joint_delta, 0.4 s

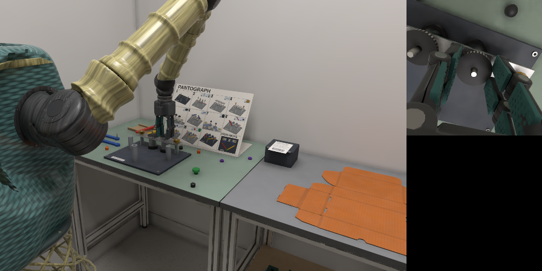R joints 134 20 31 112 -53 -45 57, 676 -111 97, -1 0 -100, -5 -100 0, 40. Torso joints 565. Base. Camera -446 -786 563, 86 37 -34, 41 -91 3

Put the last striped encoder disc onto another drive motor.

R493495495500496511503490 B500500500
